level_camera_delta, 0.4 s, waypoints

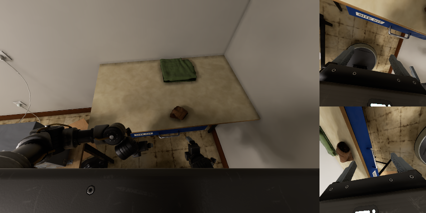R 168 778 206, -10 76 64, 8 65 -76, 100. L -100 752 198, 18 95 26, 97 -21 11, 102. Base. Head 0 58. Camera 1626, 0 85 53, 100 0 0

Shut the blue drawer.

R543479490495500499510 L494497496500500500508 B500500500 E500500
